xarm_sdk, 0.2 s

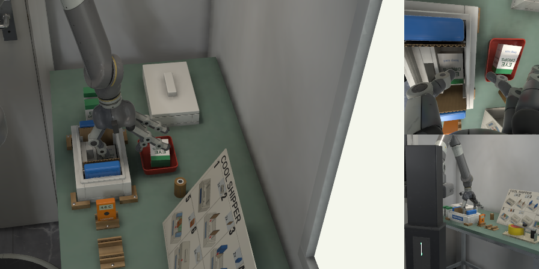R 442 -141 75, 11 -7 -99, 83 -54 13, 70, tips 0 -49 176, 30 125 157, 0 45 178, -30 119 162. Base. Camera -331 -1225 1394, 51 51 -69, 74 -67 4
arm.set_servo_cartesian([442.0, -141.4, 74.7, 172.4, 0.0, 57.3])
arm.set_gripper_position(391)
arm.move_thumb(0.0, -48.7, 176.1)
arm.move_index(30.3, 124.6, 157.1)
arm.move_middle(0.0, 44.6, 178.1)
arm.move_ring(-30.3, 118.7, 162.2)
base.move(0.0, 0.0, 0.0)

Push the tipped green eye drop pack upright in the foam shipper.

arm.set_servo_cartesian([449.6, -136.2, 72.7, 170.9, 0.0, 58.9])
arm.set_gripper_position(426)
arm.move_thumb(0.0, -54.7, 177.1)
arm.move_index(30.3, 123.7, 157.5)
arm.move_middle(0.0, 45.0, 178.1)
arm.move_ring(-30.3, 124.3, 156.5)
